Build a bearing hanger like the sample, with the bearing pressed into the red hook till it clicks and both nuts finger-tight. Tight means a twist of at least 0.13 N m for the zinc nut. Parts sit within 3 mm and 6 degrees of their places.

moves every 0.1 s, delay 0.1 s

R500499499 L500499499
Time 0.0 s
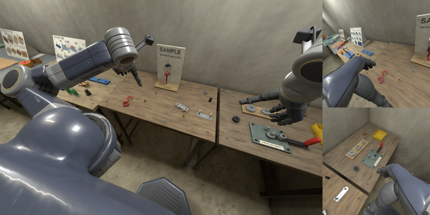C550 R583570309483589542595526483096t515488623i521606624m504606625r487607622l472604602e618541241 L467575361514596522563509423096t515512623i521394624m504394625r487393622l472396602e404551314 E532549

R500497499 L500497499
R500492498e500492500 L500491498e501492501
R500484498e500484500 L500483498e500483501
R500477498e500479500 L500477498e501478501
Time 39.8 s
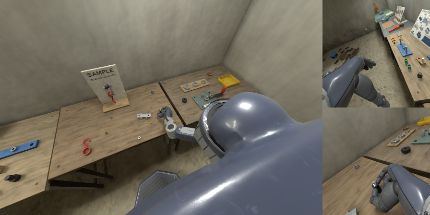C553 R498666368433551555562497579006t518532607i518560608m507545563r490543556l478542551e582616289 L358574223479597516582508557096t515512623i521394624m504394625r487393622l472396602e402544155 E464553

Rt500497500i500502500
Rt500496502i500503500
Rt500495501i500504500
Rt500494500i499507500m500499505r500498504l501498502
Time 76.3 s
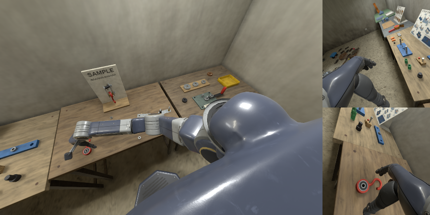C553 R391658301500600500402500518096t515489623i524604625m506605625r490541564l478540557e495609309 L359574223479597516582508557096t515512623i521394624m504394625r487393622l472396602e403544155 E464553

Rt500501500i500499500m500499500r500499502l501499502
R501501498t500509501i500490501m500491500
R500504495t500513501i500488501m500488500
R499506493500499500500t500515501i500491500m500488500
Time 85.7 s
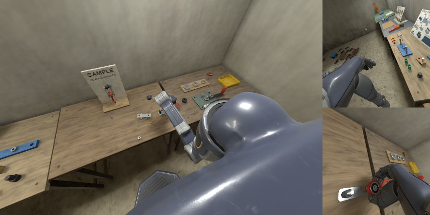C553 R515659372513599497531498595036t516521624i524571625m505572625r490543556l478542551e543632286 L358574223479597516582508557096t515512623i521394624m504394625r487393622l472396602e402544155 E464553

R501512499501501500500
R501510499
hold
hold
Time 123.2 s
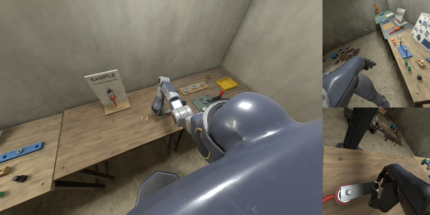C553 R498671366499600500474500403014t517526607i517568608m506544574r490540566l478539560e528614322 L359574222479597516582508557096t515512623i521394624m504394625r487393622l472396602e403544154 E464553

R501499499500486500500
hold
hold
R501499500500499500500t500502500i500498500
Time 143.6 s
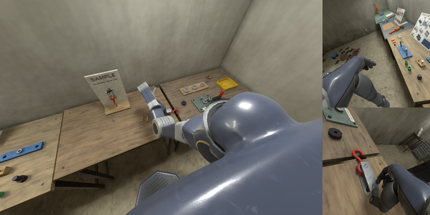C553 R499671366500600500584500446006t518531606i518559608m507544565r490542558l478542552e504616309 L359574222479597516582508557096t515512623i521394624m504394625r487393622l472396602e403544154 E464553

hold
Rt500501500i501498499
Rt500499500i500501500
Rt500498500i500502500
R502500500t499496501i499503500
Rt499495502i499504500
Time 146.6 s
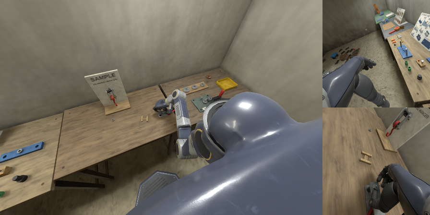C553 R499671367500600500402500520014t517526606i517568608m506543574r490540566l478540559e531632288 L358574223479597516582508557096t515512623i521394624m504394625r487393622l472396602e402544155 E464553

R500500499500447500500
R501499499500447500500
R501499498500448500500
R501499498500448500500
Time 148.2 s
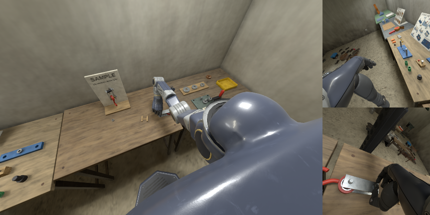C553 R499671366500600500499500400008t517530606i518562608m506543574r490540566l478540559e525610325 L359574222479597516582508557096t515512623i521394624m504394625r487393622l472396602e403544154 E464553

R502500499500497500500i500495500
R502499500500497500500t500499500i500499499
R501499500500496500500t500503499i500498498m500500499r500500499l501500499
R500500501500505501500t501505499i501497498m500500497r500500497l501500497
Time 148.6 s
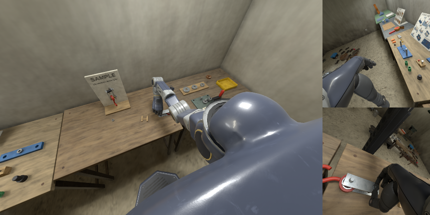C553 R499671366500600500504500400008t517528606i518559608m506543574r490540566l478540559e524610326 L359574222479597516582508557096t515512623i521394624m504394625r487393622l472396602e403544154 E464553

R500500501500528501500
R501499500500547500500t500503499i500496498m500500497r500500497l500500498
R502500500500553500500m500500497r500500497l500500498
R502500500500553500500m500500497r500500497l500500498
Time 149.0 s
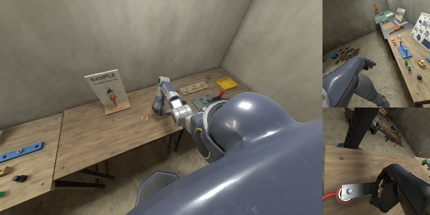C553 R499671367500600500466500406005t518531606i518559608m506543571r490540563l479540556e528613323 L359574222479597516582508557096t515512623i521394624m504394625r487393622l472396602e403544154 E464553

R502500500500553500500i501495498m500500497r500500497l500501498
R502500500500554500500
R502500500500554500500m500500497r500501498l500501498
R502501500500554500500
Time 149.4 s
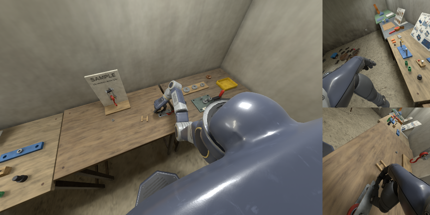C553 R499671367500600500405500470005t517532606i518560608m506543567r490540559l479541554e531625307 L359574222479597516582508557096t515512623i521394624m504394625r487393622l472396602e403544154 E464553

R502501499500554500500
R503501499500553500500m500501499r499501499
R503501499500552500500
R503501499501550500500
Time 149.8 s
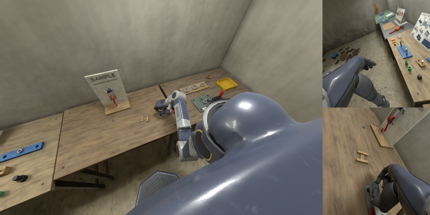C553 R500671368500600499413500550005t518532606i518560608m506544564r490542558l478541552e532633286 L359574223479597516582508557096t515512623i521394624m504394625r487393622l472396602e403544155 E464553

R502501499501546500500
R502501499500542500500
R501501499500541500500
R501501499500541500500
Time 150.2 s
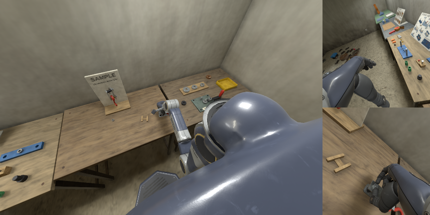C553 R500671368500600499465500594005t518532606i518560608m506544564r490542558l478541552e535634273 L358574223479597516582508557096t515512623i521394624m504394625r487393622l472396602e402544155 E464553

R501501499500542500500
R501501498500544500500
R501501498500547500500
R500501498499551500500
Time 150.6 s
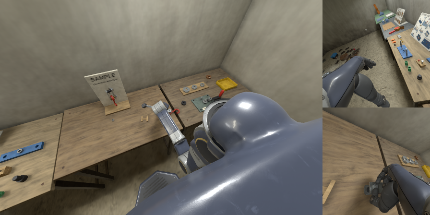C553 R500671367499600500521500598005t518532606i518560608m506544564r490542558l478541552e534634274 L358574223479597516582508557096t515512623i521394624m504394625r487393622l472396602e402544155 E464553

R500501499499553500500
R500501499499553500500
R500501498499554500500
R499501498499554500500
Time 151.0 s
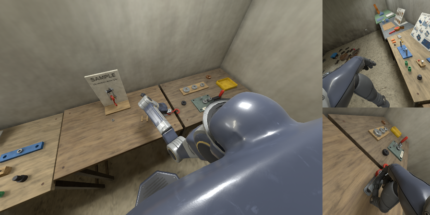C553 R500671367499600501589500545005t517532606i518560608m506544564r490542558l478541552e522631288 L358574223479597516582508557096t515512623i521394624m504394625r487393622l472396602e402544155 E464553

R499501499499554500500
R499501499499554501500
R499500499499552501500t500501500i501494497
R499500499499535501500
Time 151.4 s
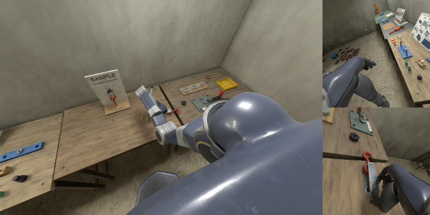C553 R500671366500600501594500465005t518532606i518560608m506544564r490542558l478541552e508621303 L359574223479597516582508557096t515512623i521394624m504394625r487393622l472396602e403544155 E464553

R499500499499514501500
hold
hold
Ri501495497
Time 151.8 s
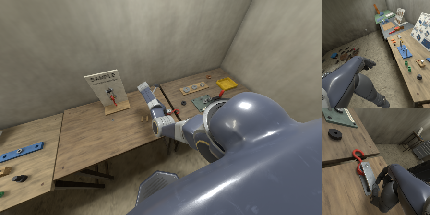C553 R500671366500600500584500445005t518532606i518560608m506544564r490542558l478541552e504616309 L359574222479597516582508557096t515512623i521394624m504394625r487393622l472396602e403544154 E464553

Rt499500500i501498499
Rt500499500i500501500
Rt500498500i500502500
Rt500496501i499504500
Rt500495500i499504500
Ri499506500m500499504r500500502l500499502
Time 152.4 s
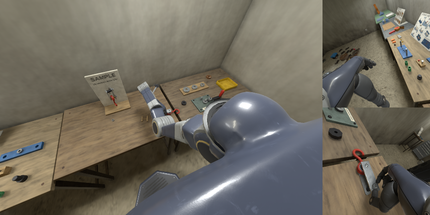C553 R499671366500600500584500445010t518529607i518563608m506544564r490542558l478541552e504616309 L359574222479597516582508557096t515512623i521394624m504394625r487393622l472396602e403544154 E464553

Rm500500506l501498503
R502500500500498500500m500500506r501497504l501498503
R502500500500483500500i500500499m500500505r501497504l501498503
R502500500501463500500m500500504l500500502
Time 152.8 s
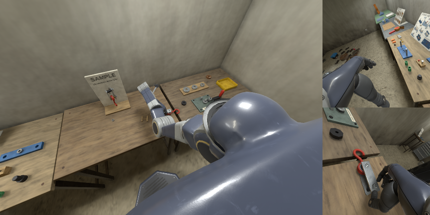C553 R500671366500600500586500449015t518526606i517568608m506544571r490540561l479539556e504616309 L359574222479597516582508557096t515512623i521394624m504394625r487393622l472396602e403544154 E464553

R502500500501453500500r500500502l500500502
R502499499500451500500
R502499500500450500500r500501501l500500502
R502500501500450500500r500501501
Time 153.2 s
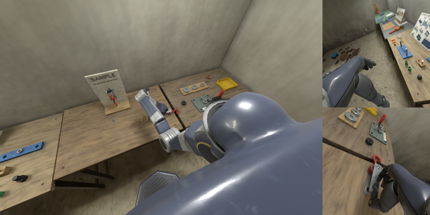C553 R500671366500600500598500518015t518526606i517567607m506544574r491539564l479538558e513626297 L359574222479597516582508557096t515512623i521394624m504394625r487393622l472396602e403544155 E464553

R502501501500451500500r499501501
R502500500500451500500r499501501
R502500500500451500500r500500501
R502500501501451501500r500500501
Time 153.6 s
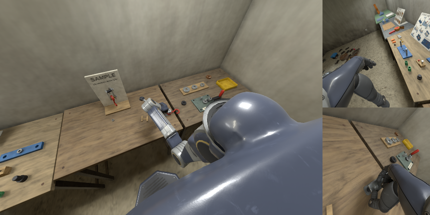C553 R500671367500600499559501581015t518526606i517567607m506544574r490540565l478539559e527633283 L359574223479597516582508557096t515512623i521394624m504394625r487393622l472396602e402544155 E464553

R501500501501453501500
R501500501501455500500
R501500501500457500500
R502500502500459501500
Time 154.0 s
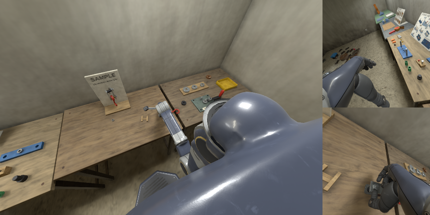C553 R500671367501600500491500600015t518526606i517567607m506544574r490540566l478539559e535634272 L358574223479597516582508557096t515512623i521394624m504394625r487393622l472396602e402544155 E464553

R502500502500459501500
R501500501500457501500
R501500501500455501500
R501500501500453501500
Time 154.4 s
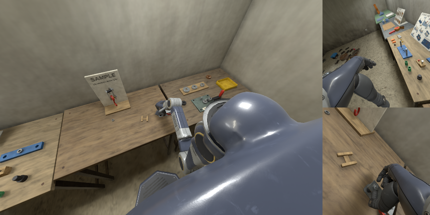C553 R500671367500600500433500574015t518526606i517567607m506544574r490540566l479539559e534634275 L358574223479597516582508557096t515512623i521394624m504394625r487393622l472396602e402544155 E464553

R500500500500451500500
R500500500500450500500
R500499500500450500500
R500499499500450500500
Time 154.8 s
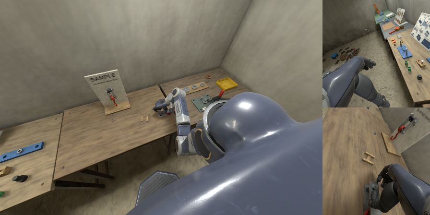C553 R499671368500600500400500509015t518526606i517567607m506544574r490540566l479539559e531631291 L358574223479597516582508557096t515512623i521394624m504394625r487393622l472396602e402544155 E464553

R500499498500453500500
R501499499499470500500
R502499500499489500500
hold
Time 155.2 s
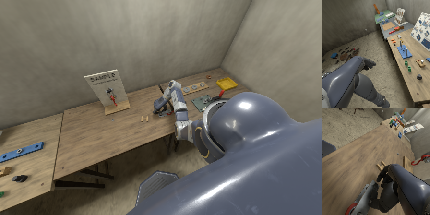C553 R499671367500600500411500455015t518526606i517567607m506544574r490540566l479539559e531624308 L359574222479597516582508557096t515512623i521394624m504394625r487393622l472396602e403544154 E464553

R501499499
Rt500503500i500497500
R500500499500499500500t500505500i501495500
R501500500500497500500
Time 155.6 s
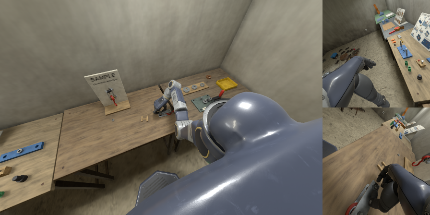C553 R499671367500600500411500454012t518527606i517566607m506544574r490540566l479539559e530624309 L359574222479597516582508557096t515512623i521394624m504394625r487393622l472396602e402544155 E464553

R501499500501497500500t500503500i501495500
R501499499501497500500i500495500
Rt500502500i500495500
R501499499500501500500t500503500i500498500
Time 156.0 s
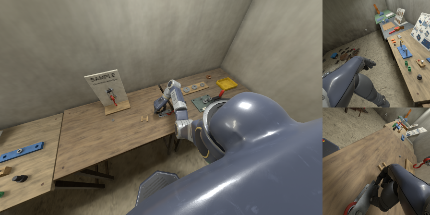C553 R499671367500600500413500450005t518531606i518560608m506544574r490540566l479539559e531624309 L359574222479597516582508557096t515512623i521394624m504394625r487393622l472396602e402544154 E464553

R501500500499514500500t500502499i500497499
R502500500499529500500t501511494i502489493m500500498r500501498l500501498
R502500500500535500500t502518489i504482488m500500497r500500497l501500497
R502500500500537500500t503521487i505479485m500500497r500500497l501501497
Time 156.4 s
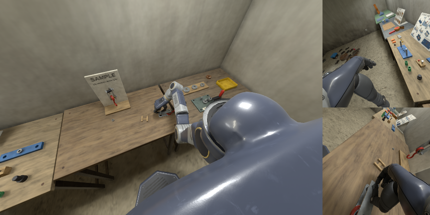C553 R499671367500600500405500470005t517532606i518560608m506544573r490540565l478539559e531626304 L359574222479597516582508557096t515512623i521394624m504394625r487393622l472396602e403544154 E464553

R502500499500537501500t503522487i505478485m500500497r500500497l501501497
R502500499501537501500m500500497r500500497
R502500499500537500500t503522486i505477484m500500497r500500497l500500498
R502501499500535500500m500500497r500500497l500500498
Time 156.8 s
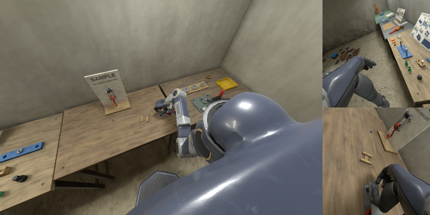C553 R500671367499600500406499533004t517533607i518560609m506544569r490540561l479540555e531632289 L359574223479597516582508557096t515512623i521394624m504394625r487393622l472396602e402544155 E464553

R501503500500523500500
R501505499m500500497r500501497l500501498
R501508499
R501511499500501500500
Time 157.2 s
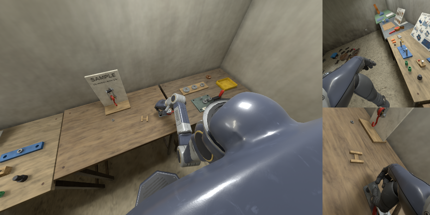C553 R500671368499600500418499558004t518533607i518560609m506544565r490541558l478541552e532634281 L358574223479597516582508557096t515512623i521394624m504394625r487393622l472396602e402544155 E464553

R501512499499511499500m500501498r500501499l500501499
R501511499499522499500
R501511499499528500500
R502511499498529500500r499501499
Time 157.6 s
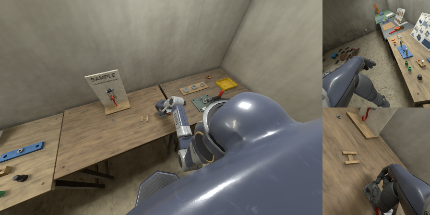C553 R500671369499600501434498575005t518533606i519560609m506545563r490542556l478542551e533634278 L358574223479596516582508557096t515512623i521394624m504394625r487393622l472396602e402544156 E464553

R501511499498529499500
R501511499498529499500
R501511499499529499500
R501511499499528499500
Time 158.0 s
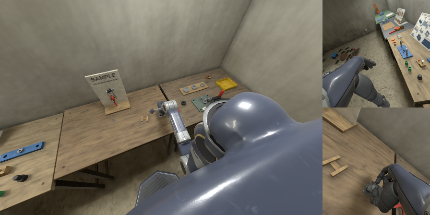C553 R500671368499600501467499594005t517533606i519560609m506545563r490542556l478542551e535634272 L358574223479596516582508557096t515512623i521394624m504394625r487393622l472396602e402544156 E464553

R501511499498519499500
hold
R502511499498502499500
R502511499
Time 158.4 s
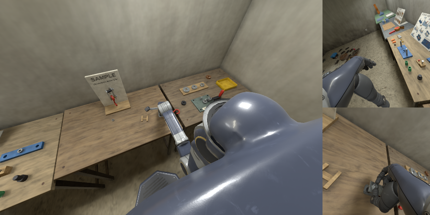C553 R500671368499600502494498600005t517533606i519560609m506545563r490542556l478542551e536634272 L358574223479597516582508557096t515512623i521394624m504394625r487393622l472396602e402544156 E464553

hold
R502511499498499499500t503521487i504478485r500501500
R502509499498494499500t502517491i503482489
R502506499498489499500t501512494i502486492
R501503499498491499500t501510495i502488494
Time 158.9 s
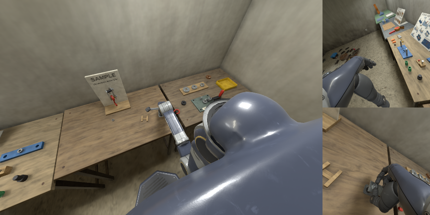C553 R500671368499600501488498599005t518533606i519560609m506545563r490543556l478542551e536634272 L358574223479597516582508557096t515512623i521394624m504394625r487393622l472396602e402544156 E464553

R501500499t500508496i502490495
Rt500507496i502491495
R501500499t499506497i500493496
hold
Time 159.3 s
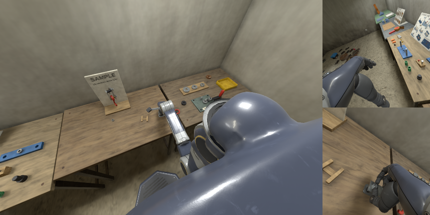C553 R500671367499600500483500599005t518532607i519559609m506545563r490543556l478542551e536634271 L358574223479597516582508557096t515512623i521394624m504394625r487393622l472396602e402544155 E464553

Rt500505497
Ri501494497
Rt500504497
hold
R502500500
Rm500500501
hold
Rr500500501l501500501
hold
Rt500502499i501497499
Rt500501500i500499500r500500499l500500499
Rt500499500i500501500
Rt500497501i499503500
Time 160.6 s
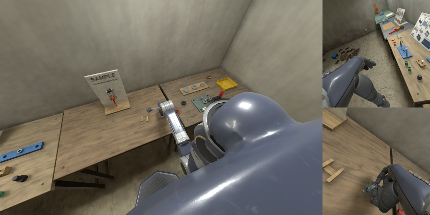C553 R500671367500600500482500598005t518532607i518560609m506545564r490543557l478542551e536634271 L358574223479597516582508557096t515512623i521394624m504394625r487393622l472396602e402544155 E464553

Rt500495500i500505500
Rt499493501i499508500m500499502r500499502l500499501
Rt499493500i499508499m500499505r500499504l500498504
Rt499496499m500499507r500499503l500499503
